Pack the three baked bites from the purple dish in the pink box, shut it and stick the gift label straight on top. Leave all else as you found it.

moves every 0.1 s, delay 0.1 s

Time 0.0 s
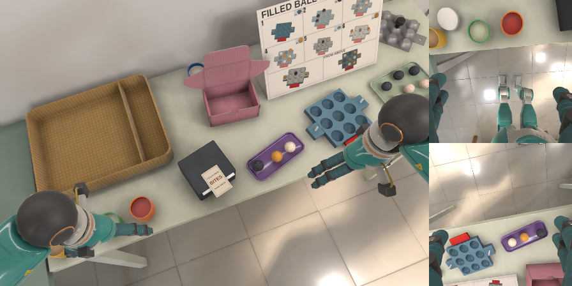C566 R562660306500600500402500480126t500425646i512574647m488574647e601620246 L440660274500600500598500519126t500575645i512426647m488426647e391615219

hold
R500496500 L500496499e498503502
R500488499501500500500e502500503 L501488499e495504505
R500479498e503496504 L500479499501500501500e496499506
R502473498501500501500e501489502 L501473499e498494505
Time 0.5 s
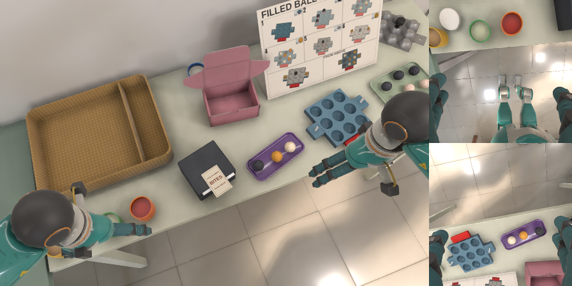C566 R562655306500600501402500480126t500425646i512574647m488574647e602620247 L440655274500600500598500519126t500575645i512426647m488426647e390616220

R501471498e498486501 L501472498501500500500e501492504
R500475499e497485501 L500476499e502490502
R500479500e497482498 L500479499e504486500
R500480500e497480496 L500480500e506484498
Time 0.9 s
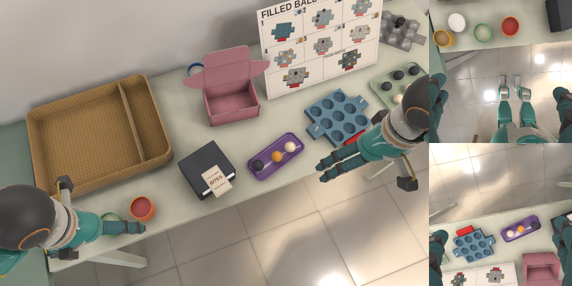C566 R562643305499600502402500480126t500425646i512574647m488574647e601614247 L440643273500600502598500519126t500575645i512426647m488426647e391612222

R500482500e495482497 L500482500e507486498
R499487502e493484496 L499487502e508489498
R499498504499500499500e492492499 L499498504499500500500e508496500
R499507504498500499500e494503503 L499506504498500500500e504505504
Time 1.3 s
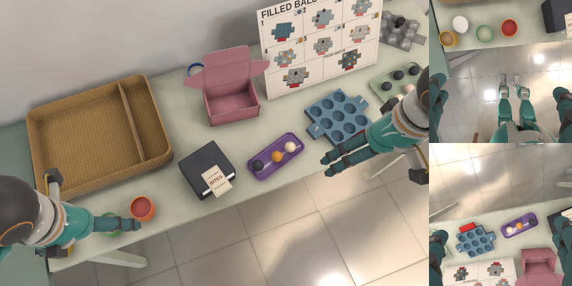C566 R562635305499600501402500480126t500425646i512574647m488574647e599606246 L441636273500600502598500519126t500575645i512426647m488426647e394606220

L499507503
hold
R500493499 L500494498501500500500
hold
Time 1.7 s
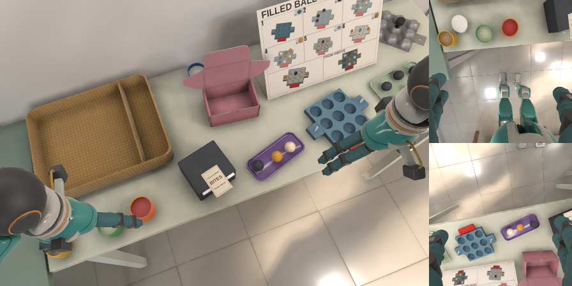C566 R562638307500600499402500480126t500425646i512574647m488574647e597607247 L440638275500600500598500519126t500575645i512426647m488426647e395607221

E504504
L500499501 E517519
E531535
E535539
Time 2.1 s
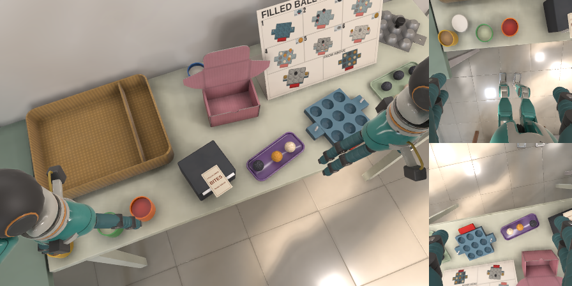C566 R562638307500600499402500480126t500425646i512574647m488574647e597607247 L440638274500600500598500519126t500575645i512426647m488426647e395607221

E525528
hold
hold
hold
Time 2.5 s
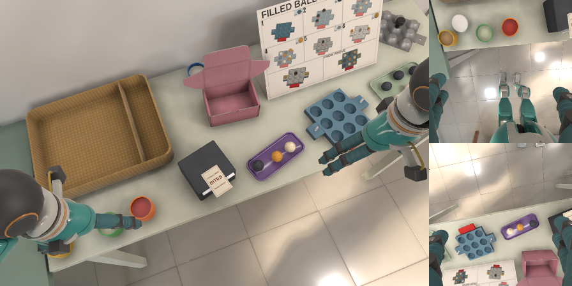C566 R562638306500600500402500480126t500425646i512574647m488574647e597607247 L440638274500600500598500519126t500575645i512426647m488426647e395607221

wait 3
B501499500
B506496500
B515492500
B524486501
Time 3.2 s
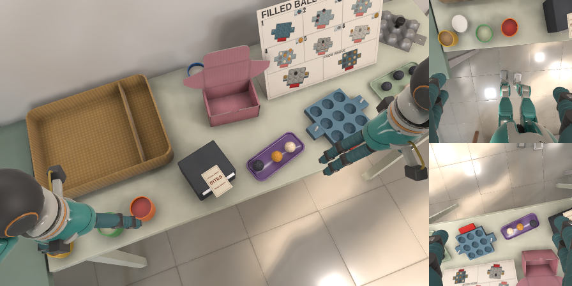C566 R562637307500600500402500480126t500425646i512574647m488574647e598607248 L441638275500600500598500519126t500575645i512426647m488426647e395607222

B533480501
B541476501
B547473501
B551470501
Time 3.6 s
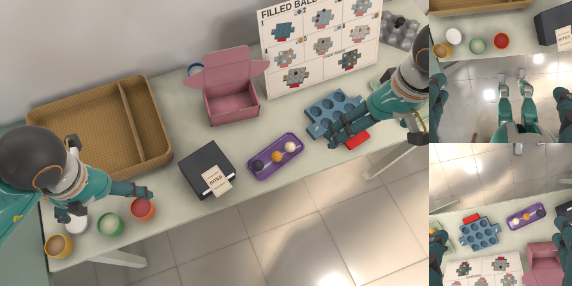C566 R567637322500600500402500480126t500425646i512574647m488574647e603607263 L446638290500600500598500520126t500575645i512426647m488426647e400607237

B554468501
B556467501
B556467501
B555468501
